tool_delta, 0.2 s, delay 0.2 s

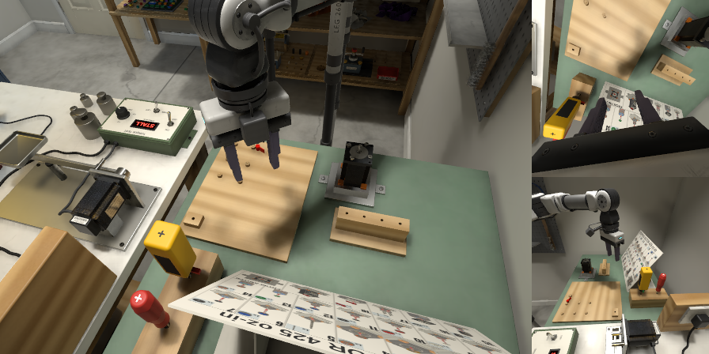R -41 374 323, 5 99 -10, 93 -1 36, 50. Base. Camera 612, -5 78 62, 100 7 0

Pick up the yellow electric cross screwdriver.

R465402479508495558500 B500500500
